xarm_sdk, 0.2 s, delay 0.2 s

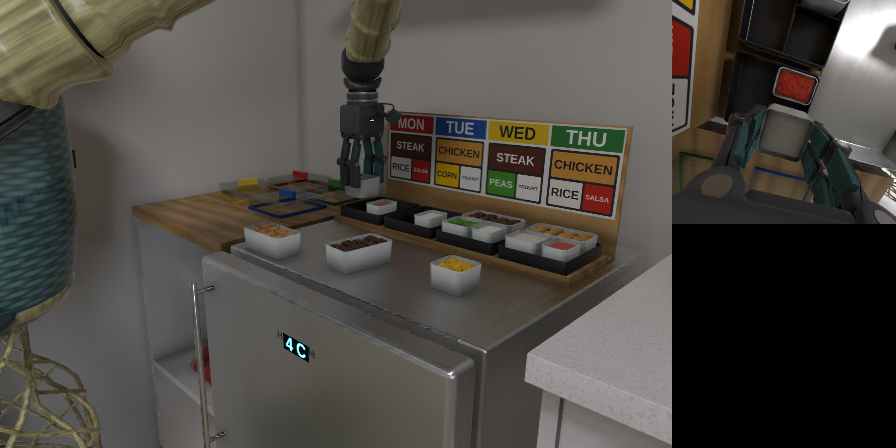R 744 -22 99, 1 0 -100, -99 -16 -1, 56. Base. Camera 76 -925 315, 53 80 -27, 83 -56 -1
arm.set_servo_cartesian([743.5, -22.2, 99.5, -179.6, 0.2, -80.8])
arm.set_gripper_position(425)
base.move(0.0, 0.0, 0.0)

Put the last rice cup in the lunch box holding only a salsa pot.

arm.set_servo_cartesian([744.2, -22.6, 68.1, -179.7, 0.2, -80.8])
arm.set_gripper_position(411)
